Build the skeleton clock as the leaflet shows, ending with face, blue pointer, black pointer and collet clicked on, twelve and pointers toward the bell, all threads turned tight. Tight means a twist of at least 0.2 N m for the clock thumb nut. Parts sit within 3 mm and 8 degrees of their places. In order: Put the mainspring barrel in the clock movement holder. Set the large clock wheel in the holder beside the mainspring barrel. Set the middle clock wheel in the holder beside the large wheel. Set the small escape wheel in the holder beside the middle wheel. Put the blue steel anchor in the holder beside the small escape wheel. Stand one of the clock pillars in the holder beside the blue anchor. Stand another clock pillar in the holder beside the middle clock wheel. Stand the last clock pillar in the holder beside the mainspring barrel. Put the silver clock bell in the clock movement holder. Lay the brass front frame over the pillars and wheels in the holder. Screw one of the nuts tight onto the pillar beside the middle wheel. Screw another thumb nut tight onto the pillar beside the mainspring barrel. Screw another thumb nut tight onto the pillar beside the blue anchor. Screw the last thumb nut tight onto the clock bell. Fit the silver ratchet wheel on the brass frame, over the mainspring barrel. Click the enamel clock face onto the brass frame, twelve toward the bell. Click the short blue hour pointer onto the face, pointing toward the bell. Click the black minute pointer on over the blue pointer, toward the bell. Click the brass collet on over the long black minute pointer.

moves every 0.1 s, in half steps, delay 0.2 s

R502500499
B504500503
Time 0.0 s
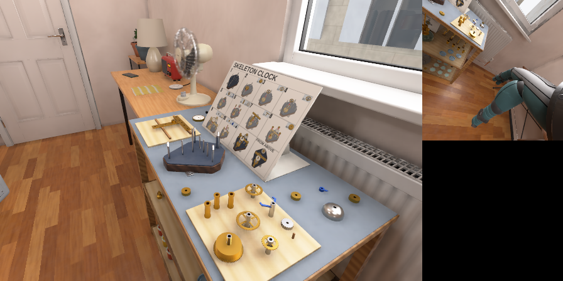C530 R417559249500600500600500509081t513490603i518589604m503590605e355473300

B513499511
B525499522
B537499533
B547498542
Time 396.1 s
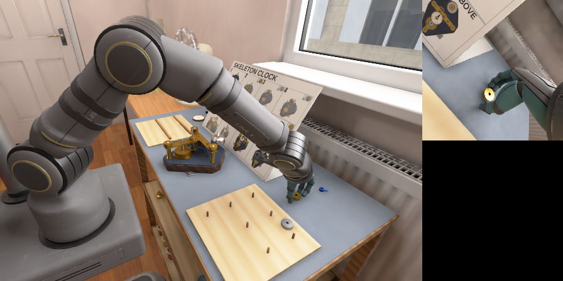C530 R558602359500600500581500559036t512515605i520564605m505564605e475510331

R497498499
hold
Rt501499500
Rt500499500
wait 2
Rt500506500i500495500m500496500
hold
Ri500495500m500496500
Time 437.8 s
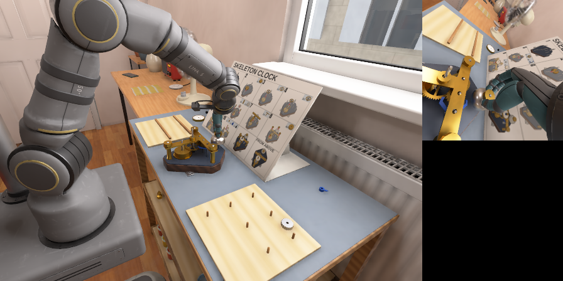C530 R507582411499600499511501599018t512522604i520552605m505554605e455497341

R500498496500584500500
R498498497502578499500t500508499i498493498e451494531
R499498498502574499500
R499498498502576499500
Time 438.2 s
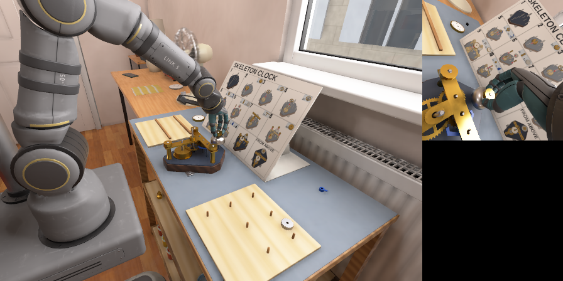C530 R507582411499600499563501578018t513524604i521554605m505555606e444494344

R499498498499588498500
R501498497499600498500e477510550
R501498497498614497500
R501498497500624496500
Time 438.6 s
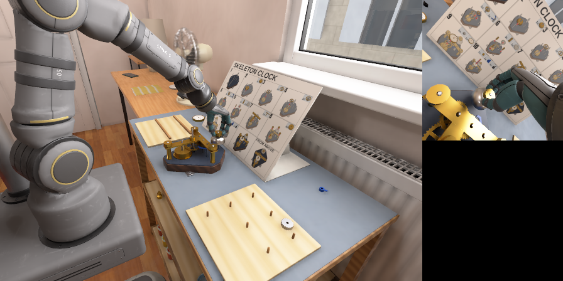C530 R507582411498600500589502545018t512524604i520554605m505556606e439493349

R500498496498632497500
R500498496498636497500
R498498497497638499500
R498498497497636499500
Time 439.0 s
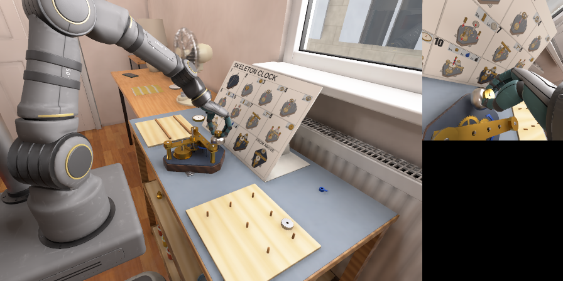C530 R507582411499600501598501479018t513523605i520554605m505555606e437497360

R496498498500636500500
R497498499500634500500
R497498499498606501500t499510497i499495498
R497498499498564501500
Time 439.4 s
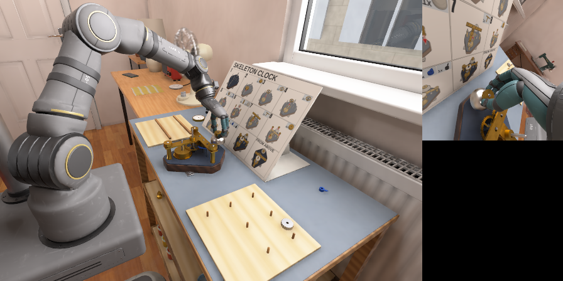C530 R507582411500600501554500416018t513522605i520553605m505554605e441508376

R497498499498528501500
hold
hold
hold
